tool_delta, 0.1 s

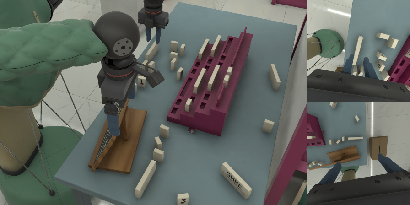R -69 570 544, 0 100 0, -24 0 -97, 110. L 1 788 1159, 0 100 -1, 93 -1 -37, 30. Base. Camera 877, 0 70 71, 100 0 0

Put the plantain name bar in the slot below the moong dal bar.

R501500500500500500500 L504494514501500500500 B500500500
